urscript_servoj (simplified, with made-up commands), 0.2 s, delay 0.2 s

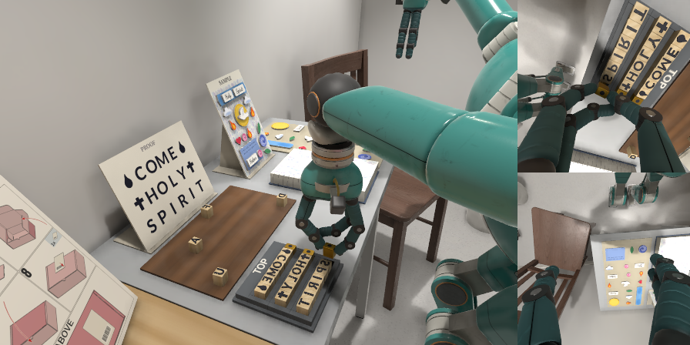R joints 154 90 -77 127 134 -104 -14, 328 -216 1043, 0 0 -100, 0 100 0, 126, tips 0 -75 146, 12 74 147, -12 74 147. L joints 148 124 -114 137 -82 88 63, 335 379 839, 0 0 -100, 93 38 0, 0, tips 0 13 146, 12 -17 148, -12 9 131. Torso joints 328. Base. Camera 195 842 1223, 43 -77 -47, -88 -47 -4
right: servoj([2.6950, 1.5754, -1.3387, 2.2104, 2.3333, -1.8194, -0.2520])
right: rq_move(0)
right: set_thumb([0.000, -0.075, 0.146])
right: set_index([0.012, 0.074, 0.147])
right: set_middle([-0.012, 0.074, 0.147])
left: servoj([2.5817, 2.1654, -1.9921, 2.3918, -1.4280, 1.5333, 1.1001])
left: rq_move(255)
left: set_thumb([0.000, 0.013, 0.146])
left: set_index([0.012, -0.017, 0.148])
left: set_middle([-0.012, 0.009, 0.131])
set_torso([0.328])
set_base([0.000, 0.000, 0.0000])

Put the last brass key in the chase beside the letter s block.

left: servoj([2.5382, 2.1556, -2.0084, 2.4313, -1.5120, 1.4788, 1.2232])
left: rq_move(254)
left: set_thumb([0.000, 0.006, 0.143])
left: set_index([0.012, -0.014, 0.147])
left: set_middle([-0.012, 0.011, 0.130])
set_base([0.000, 0.000, 0.0001])
